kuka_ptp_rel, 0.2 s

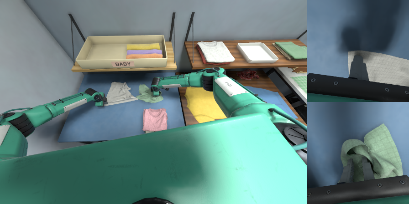R joints 64 21 -106 68 59 -53 -17, 655 -133 18, 23 -3 -97, -96 15 -23, 20. L joints 56 42 -93 73 66 -46 -59, 637 319 15, 21 -7 -97, 97 -14 22, 0. Torso joints 793. Base. Camera 121 -11 807, 49 -9 -87, -18 -98 0

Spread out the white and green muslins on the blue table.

R: PTP_REL {A1 0.08, A2 0.78, A3 0.05, A4 0.42, A5 0.02, A6 0.03, A7 -0.51}
R: GRIP(19.8)
L: PTP_REL {A1 -0.01, A2 0.01, A3 0.01, A4 -0.02, A5 0.04, A6 0.02, A7 -0.05}
